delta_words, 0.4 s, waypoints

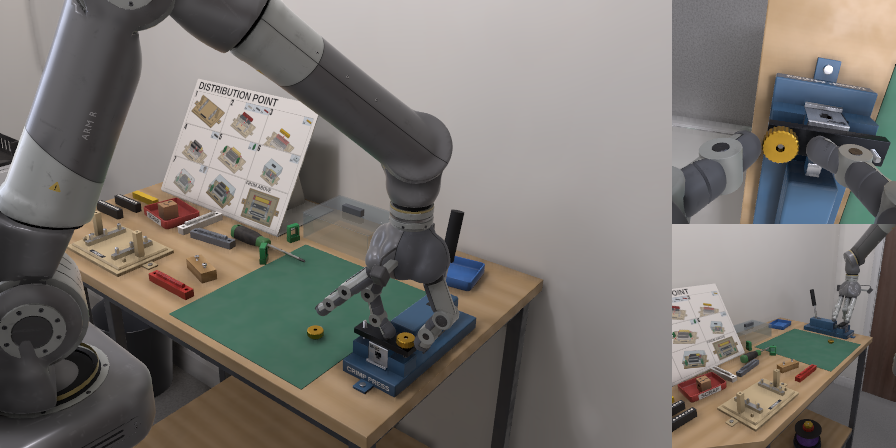R 103 549 809, 0 100 0, -83 0 55, 33, tips 0 -29 176, 30 125 157, 0 27 178, -30 124 158. Camera 637, 0 42 91, 100 0 0

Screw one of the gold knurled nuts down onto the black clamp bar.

R right 0 ccw 21 close 9t500505500i500500500m500496500r500501499
